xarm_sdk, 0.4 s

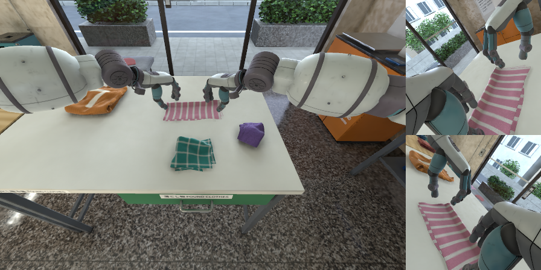R 788 -45 870, 19 14 -97, 74 63 23, 44, tips 21 26 153, 30 90 155, 6 90 155. L 806 143 868, 17 -14 -98, -74 63 -22, 42, tips 21 -26 153, 29 -89 155, 5 -89 155. Base. Head 0 48. Camera 246 0 1271, 67 0 -74, 0 -100 0
right.set_servo_cartesian([788.2, -45.5, 870.1, 166.5, 0.8, 130.3])
right.set_gripper_position(313)
right.move_thumb(21.2, 25.7, 153.3)
right.move_index(29.6, 89.9, 155.0)
right.move_middle(5.6, 89.9, 154.6)
left.set_servo_cartesian([805.8, 142.9, 867.8, -167.3, 0.5, -130.2])
left.set_gripper_position(300)
left.move_thumb(21.2, -26.4, 153.4)
left.move_index(29.4, -88.6, 154.6)
left.move_middle(5.5, -89.1, 154.6)
base.move(0.0, 0.0, 0.0)
head.move(0.1, 48.0)

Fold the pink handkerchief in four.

right.set_servo_cartesian([782.8, -35.6, 883.3, 169.3, 0.2, 143.1])
right.move_thumb(21.1, 25.1, 153.4)
right.move_index(29.5, 89.9, 155.0)
right.move_middle(5.6, 89.2, 154.6)
left.set_servo_cartesian([831.1, 130.3, 880.9, -169.7, 0.4, -142.6])
left.set_gripper_position(301)
left.move_thumb(21.4, -26.0, 153.5)
left.move_index(29.3, -88.7, 154.6)
left.move_middle(5.5, -89.0, 154.6)
base.move(0.0, 0.1, 0.0)
